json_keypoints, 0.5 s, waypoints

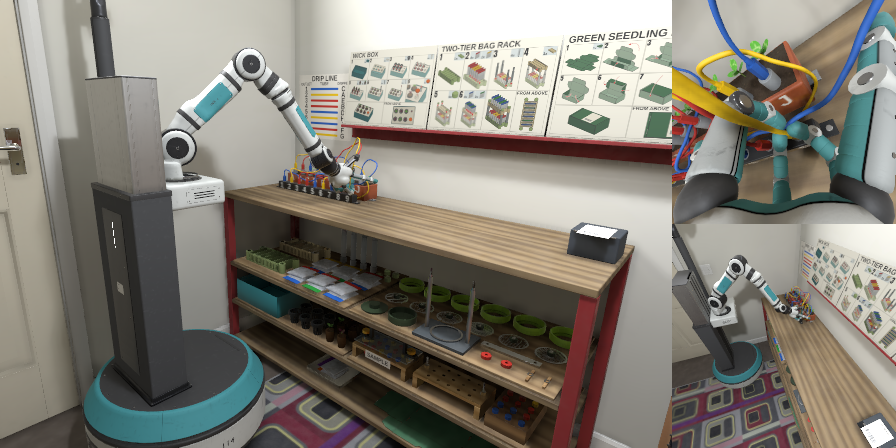R 733 -171 845, 84 9 -54, -54 -5 -84, 6, tips 0 -10 129, 106 -35 135, 9 5 128, -10 5 128, -106 -35 134. Base. Camera -622 -1312 1173, 71 65 -27, 68 -74 2
{"arm": {"points": [632.9, -181.6, 910.5, 740.0, -170.1, 856.1, 726.3, -171.5, 834.7], "thumb": [0.0, -10.3, 128.8], "index": [105.9, -34.7, 135.1], "middle": [9.5, 4.8, 128.2], "ring": [-10.0, 5.4, 128.0], "little": [-106.3, -34.6, 134.4]}, "base": [0.0, 0.0, 0.000]}

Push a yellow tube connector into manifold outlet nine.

{"arm": {"points": [632.2, -181.4, 896.3, 739.8, -169.9, 842.6, 724.5, -171.3, 819.0], "thumb": [0.0, -11.1, 130.7], "index": [99.9, -32.7, 139.6], "middle": [6.5, 9.3, 130.5], "ring": [-7.3, 10.6, 130.9], "little": [-97.2, -31.6, 140.9]}, "base": [-0.1, -0.1, 0.000]}
